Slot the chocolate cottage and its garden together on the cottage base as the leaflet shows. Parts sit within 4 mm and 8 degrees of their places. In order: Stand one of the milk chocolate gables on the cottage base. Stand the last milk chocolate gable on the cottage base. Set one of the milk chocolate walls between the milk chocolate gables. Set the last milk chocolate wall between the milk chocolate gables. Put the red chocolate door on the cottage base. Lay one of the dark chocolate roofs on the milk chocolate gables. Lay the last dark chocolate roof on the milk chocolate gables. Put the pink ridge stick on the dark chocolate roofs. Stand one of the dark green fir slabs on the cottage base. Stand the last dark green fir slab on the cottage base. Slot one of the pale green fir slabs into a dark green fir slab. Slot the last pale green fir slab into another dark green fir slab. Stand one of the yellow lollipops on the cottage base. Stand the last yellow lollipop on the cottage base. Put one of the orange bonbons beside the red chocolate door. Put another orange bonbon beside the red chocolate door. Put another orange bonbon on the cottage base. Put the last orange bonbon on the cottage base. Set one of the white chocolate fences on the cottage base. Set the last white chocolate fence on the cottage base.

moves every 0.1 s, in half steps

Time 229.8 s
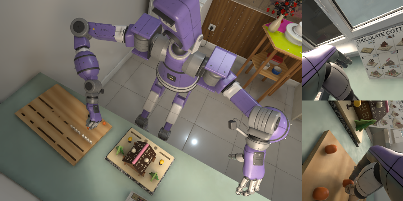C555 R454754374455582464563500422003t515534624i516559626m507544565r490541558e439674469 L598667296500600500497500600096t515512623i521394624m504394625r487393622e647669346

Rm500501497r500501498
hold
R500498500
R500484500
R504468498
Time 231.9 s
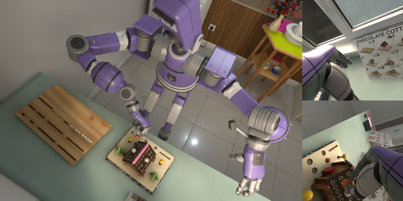C555 R520727353481584449593499463003t515534624i516559626m507545563r490542556e444664423 L598667296500600500497500600096t515512623i521394624m504394625r487393622e647669346

R557582507
R536594504498498501500
R519590503
R510578503
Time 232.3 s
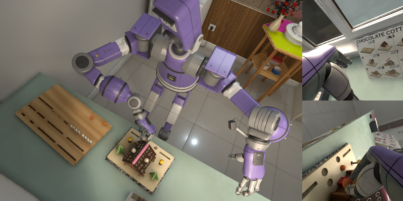C555 R528746354481583448593499464003t515534624i516559626m507545563r490542556e449682417 L598667296500600500497500600096t515512623i521394624m504394625r487393622e647669346

R503560503
R501542502e507522501
R500522500e504508498
Re500502500
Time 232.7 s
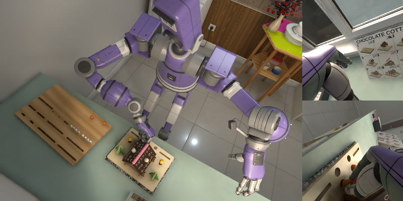C555 R528754354481583448593498464003t515534624i516559626m507545563r490542556e451689418 L598667296500600500497500600096t515512623i521394624m504394625r487393622e647669346

hold
hold
R500502500
R498506501
R498508501501500502500
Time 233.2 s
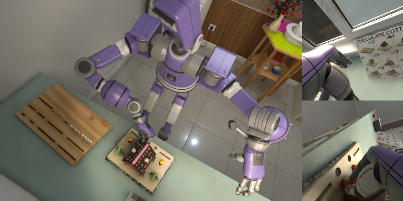C555 R528754354481583448593498464003t515534624i516559626m507545563r490542556e451689418 L598667296500600500497500600096t515512623i521394624m504394625r487393622e647669346

R500510500
R500510500
R500510500
R500506500
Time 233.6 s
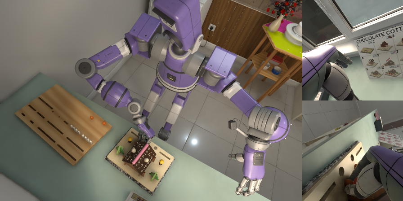C555 R528756354481583448593499464003t515534624i516559626m507545563r490542556e451690418 L598667296500600500497500600096t515512623i521394624m504394625r487393622e647669346

R500500500
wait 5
Rt502512496i502489496r500501500
Rt501505499i501495499
Rt500499500i500501500r500499500
Rt500499500r500499500
Rt500499500i500502500
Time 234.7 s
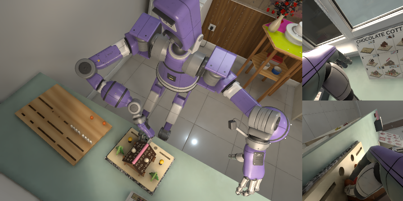C555 R528756354480583448593499464006t515532625i516560626m507545563r490542556e451690418 L598667296500600500497500600096t515512623i521394624m504394625r487393622e647669346

Rt500498500i499502500
Rt500496500i499504500
Ri499504500
hold
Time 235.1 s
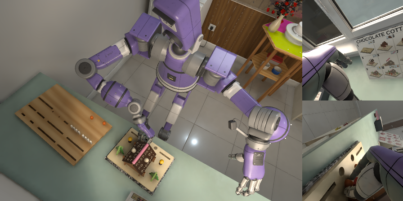C555 R528756354480583448593499464011t515528625i515564626m507545563r490542556e451690418 L598667296500600500497500600096t515512623i521394624m504394625r487393622e647669346

Ri500501500
hold
R500494500
R500488500
R500486500t500501500m500499504r500499504
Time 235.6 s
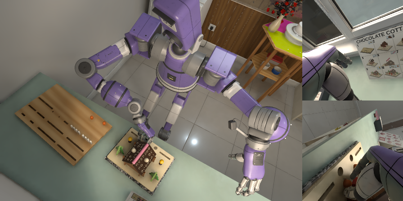C555 R528755354480583448593499464012t515528625i515565626m507545563r490542556e451690418 L598667296500600500497500600096t515512623i521394624m504394625r487393622e647669346

R501486502r500499505
R500490500m500498505r500498506
Rt500501500m499500506r500499506
hold
